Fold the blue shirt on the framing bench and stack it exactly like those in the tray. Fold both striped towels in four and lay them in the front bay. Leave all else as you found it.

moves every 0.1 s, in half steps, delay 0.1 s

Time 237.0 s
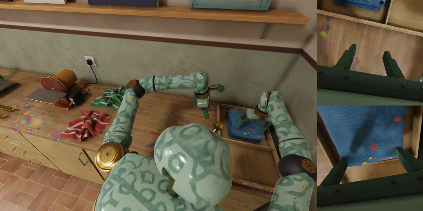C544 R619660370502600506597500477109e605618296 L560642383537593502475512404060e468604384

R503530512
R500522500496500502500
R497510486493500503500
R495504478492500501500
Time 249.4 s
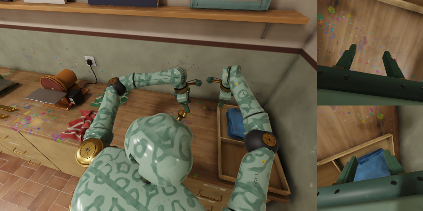C544 R578635400513594532528466590060e576606314 L533642395537593505482512402060e441604390

R497498499 B486556529
B485558530
B485559531
B485559531
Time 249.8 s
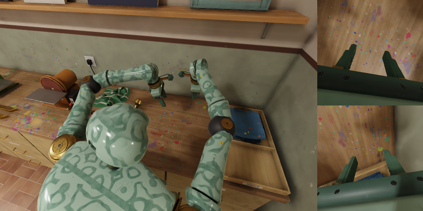C544 R543635416510594533521466592060e548606330 L499642407536593508490512401060e408604394

B486559531
B486558530
B487556529
B487551527
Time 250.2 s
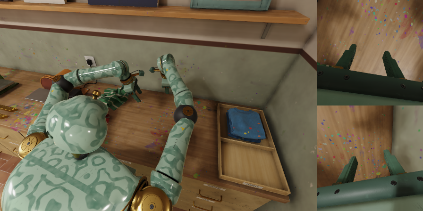C544 R505635429507594534513466593060e518606344 L462642416536593511499512401060e373604396

B488547525
B490542522
B492537519
B493530515
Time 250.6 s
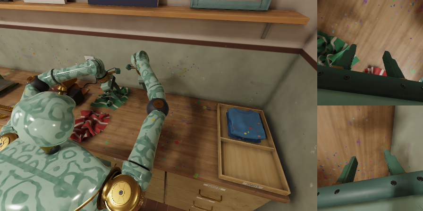C544 R473635438505594534506466594060e492606354 L431642422535593513506512401060e344604395

B495523512
B496516508
B498508504
hold
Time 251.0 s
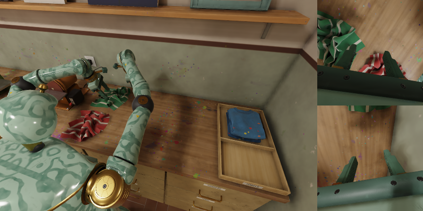C544 R456635441504594534502466594060e479606358 L415642424534593515510512401060e329604393

hold
hold
hold
hold
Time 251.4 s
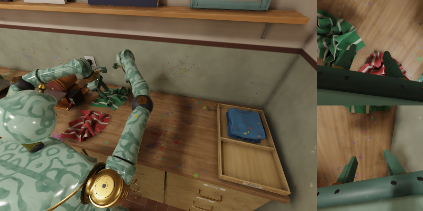C544 R456635441504594534502466594060e478606358 L414642424534593515510512401060e328604393

hold
R497500499501502502500 L498500501501502502497
R483508496499510509500 L479504511497508510500
R469518493498518516496 L460510523497514519500
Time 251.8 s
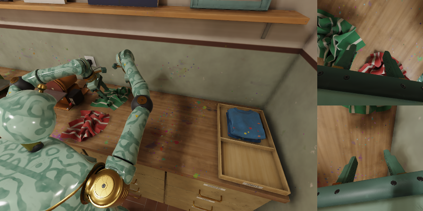C544 R456635441504594534502466594060e478606358 L414642424534593515510512401060e328604393

R462522492498520520500 L448514532497520525500
R459522491498522520500 L447516535496520528497
R459522491498522520500 L449514534495520526500
R460522493498522520496 L448512532497520525500
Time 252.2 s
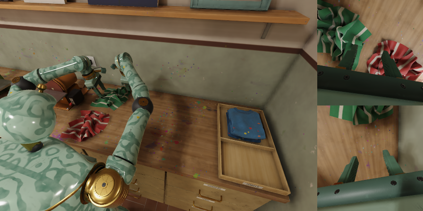C544 R449639440496594533520469593056e478610359 L404645430520598508495510401054e330604393

R460524493498522522500 L446514533498520527500
R460522493498524522500 L446512533498520527496
R462522492498524522500 L447512535495520526500
R458524492498520520497 L448514532497518525500
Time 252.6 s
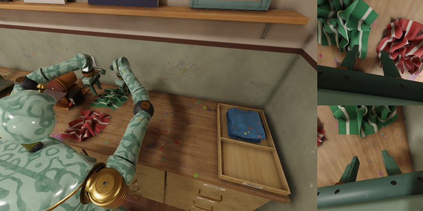C544 R440644439488594533539474588052e479616360 L394648437503600504480504402050e333605394

R449538493492514518500 L450528527500510522500
R440550492490510517500 L453542517503504518497
R434558492488506518500 L454550515505500517500
R433558491488506518497 L455552512507500517500
